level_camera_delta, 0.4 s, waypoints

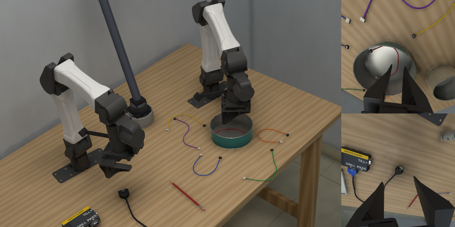R -300 1211 1309, 2 100 0, 33 0 95, 75. L 71 1281 1595, 1 100 0, 11 0 99, 30. Camera 1336, -6 61 79, 100 10 0

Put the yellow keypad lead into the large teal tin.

R500500500500500500500 L452462534499509500499
